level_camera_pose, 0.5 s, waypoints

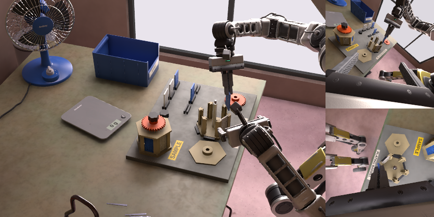R 220 1126 1490, 10 87 -49, -98 0 -19, 3. L 217 1020 1185, -7 50 87, 96 -21 20, 110. Base. Camera 2006, 0 63 78, 100 1 0
R555781622510587451402500481003 L554755546493550587596479520110 B500500500

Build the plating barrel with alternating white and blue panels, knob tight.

R555787622510586451402500481000
